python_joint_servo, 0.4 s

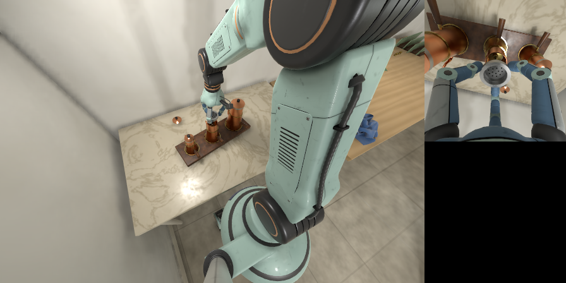R joints 1 14 113 0 49 -82, 429 -6 203, -1 0 -100, 16 99 0, 52, tips 0 -33 146, 29 17 146, -30 17 146. Torso joints 315. Base. Camera 30 181 701, 47 -22 -86, -42 -91 0
arm.servo_j([0.015, 0.246, 1.966, 0.006, 0.854, -1.428])
arm.gripper.move(0.052)
arm.move_thumb(0.000, -0.033, 0.146)
arm.move_index(0.029, 0.017, 0.146)
arm.move_middle(-0.030, 0.017, 0.146)
torso.move(0.315)
base.move(0.000, 0.000, 0.000)

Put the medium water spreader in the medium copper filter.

arm.servo_j([0.013, 0.264, 1.985, 0.006, 0.817, -1.425])
arm.gripper.move(0.037)
arm.move_thumb(0.000, -0.023, 0.143)
arm.move_index(0.015, 0.009, 0.141)
arm.move_middle(-0.016, 0.009, 0.142)
